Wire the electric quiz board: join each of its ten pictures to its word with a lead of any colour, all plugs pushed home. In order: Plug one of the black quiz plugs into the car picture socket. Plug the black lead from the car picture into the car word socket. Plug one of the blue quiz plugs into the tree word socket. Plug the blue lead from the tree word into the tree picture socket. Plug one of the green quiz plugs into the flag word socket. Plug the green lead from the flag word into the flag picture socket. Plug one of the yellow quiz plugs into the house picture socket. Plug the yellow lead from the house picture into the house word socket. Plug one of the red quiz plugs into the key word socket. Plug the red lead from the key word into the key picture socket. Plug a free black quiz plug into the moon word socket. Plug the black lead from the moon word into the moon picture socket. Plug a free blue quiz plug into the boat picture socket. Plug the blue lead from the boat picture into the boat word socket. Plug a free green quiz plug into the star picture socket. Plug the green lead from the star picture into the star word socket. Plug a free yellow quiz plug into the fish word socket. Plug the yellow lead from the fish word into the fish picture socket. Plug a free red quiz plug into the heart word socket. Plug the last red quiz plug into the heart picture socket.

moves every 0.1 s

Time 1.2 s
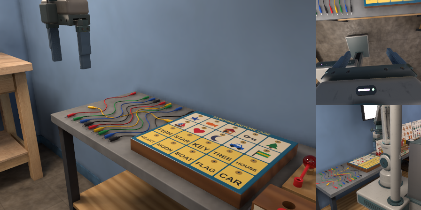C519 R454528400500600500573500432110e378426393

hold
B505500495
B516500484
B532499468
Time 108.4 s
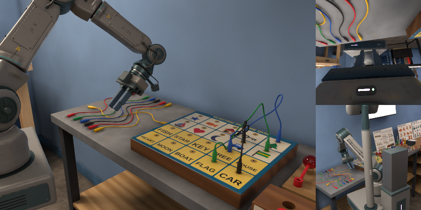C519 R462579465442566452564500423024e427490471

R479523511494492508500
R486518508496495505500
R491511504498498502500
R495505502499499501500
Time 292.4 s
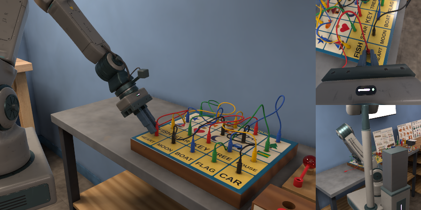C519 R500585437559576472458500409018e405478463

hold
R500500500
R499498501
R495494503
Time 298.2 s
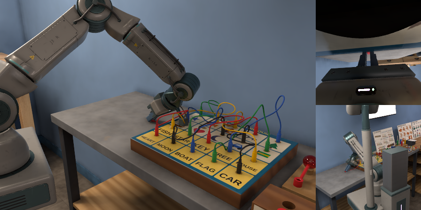C519 R493598487450569552428500430010e455501461

hold
R500500501
R500496501499499499500
R501487500498499497500
R503475498495498494500
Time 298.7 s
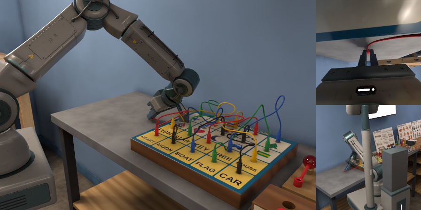C519 R494594487451572550429500430010e453500461

R506467494491497491500
R512461490488496489500e473477501
R516458486487496487500e474480500
R519457484486496486500
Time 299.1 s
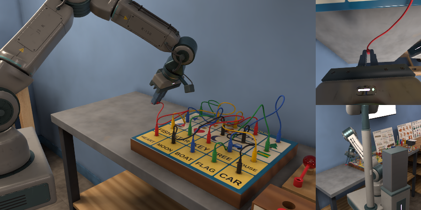C519 R499577483463586534433500426010e443490461

R520457483486496486500
R520457483487495486500
R521461482488495486500
R523467480488496485500
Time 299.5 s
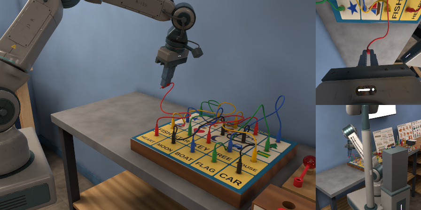C519 R508560476481597516438500422010e435484458

R526476477487496485500e491497504
R529486474488496485500e496502506
R532493472488495485500
R534497470488495485500
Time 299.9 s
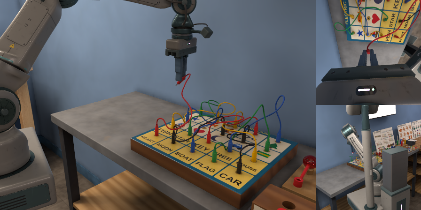C519 R521554465503600498444500417010e433484460

R533499471489496484500
R532501472489496484500
R528506474489496484500
R522516480490495483500
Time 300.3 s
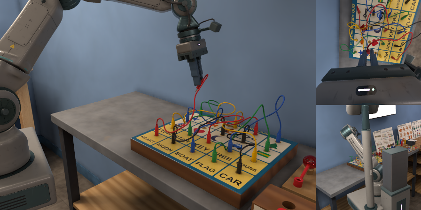C519 R534555454526595484449500414010e433485462

R516526486490495483500
R510533490490496483500e487512524
R506536494490496483500
R502534497491496483500
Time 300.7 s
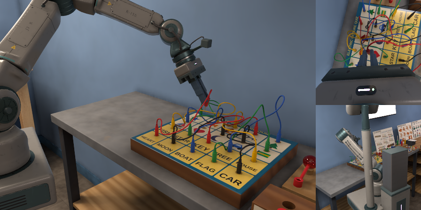C519 R539568451550583475455500411010e428489470

R499530499492496485500
R498526500494497489500
R498520500496498493500
R498514500
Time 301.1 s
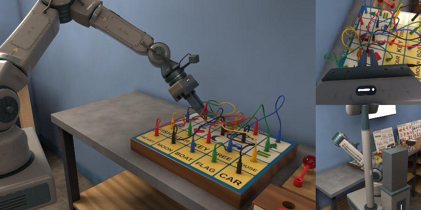C519 R538577450563572471458500409010e424495478

R499509500
hold
hold
hold
R499503500
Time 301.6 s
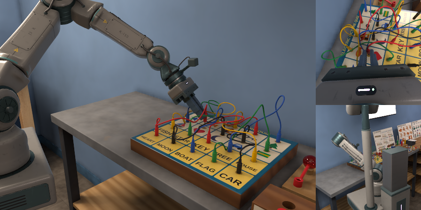C519 R538579450562573471458500409010e425496478

R499507501
R499508500
R499507500
hold
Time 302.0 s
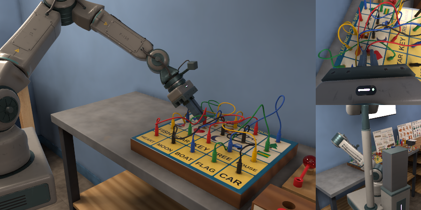C519 R538582450563572471458500409010e425497479

hold
hold
hold
R500505500
R500508500
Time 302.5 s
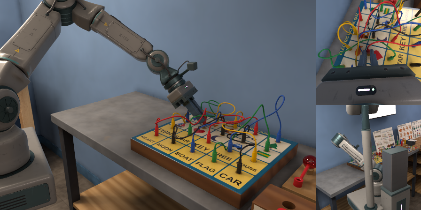C519 R538582450563572471458500409010e425497479

R500511500
R500511500
R500510500
R500508500
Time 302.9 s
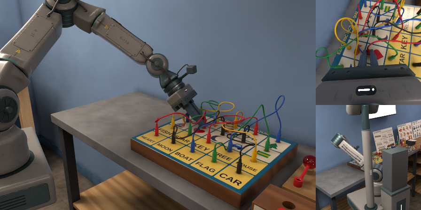C519 R538585450563572471458500409010e426499480

R500502500
R500499500
hold
hold
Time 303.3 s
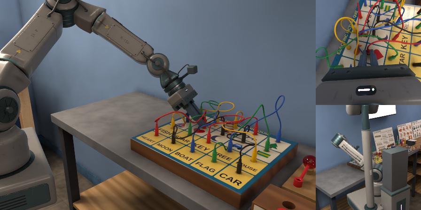C519 R538585450562572471458500409010e426498479

hold
hold
R500499500500500500510
R500499500500500500506
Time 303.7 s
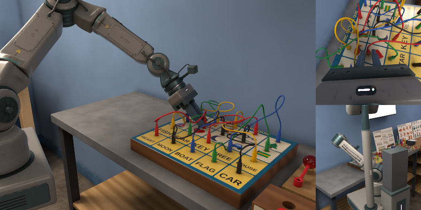C519 R538584450562573471458500409019e426498479

hold
hold
R497498501
R494494502
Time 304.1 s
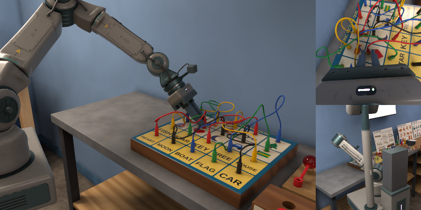C519 R537584451562573471458500409016e426498479

R489487505501500501500
R484481508502500502500
R481476510503500506500
R481474509505500511500
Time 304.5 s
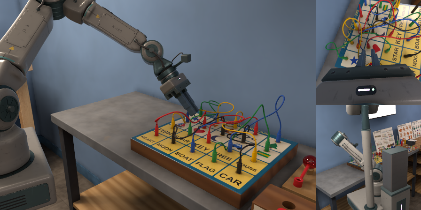C519 R530575454558577474458500409016e419493477

R486470507507500514500
R491465504508500515500
R496461502508500516500
R498459500507500516500
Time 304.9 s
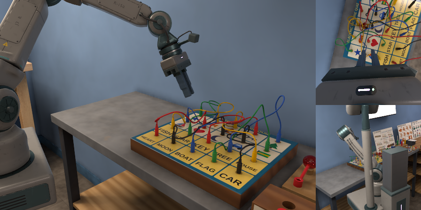C519 R526561456539590483458500409016e419482466

R499463500507500515500
R499469500506500512500
R499479500504500508500e510499492
R499491500e505501499
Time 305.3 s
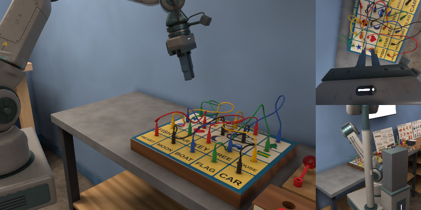C519 R526550456525596489458500409016e425479458

hold
hold
hold
R497495497500500500540
R493489493500500500540
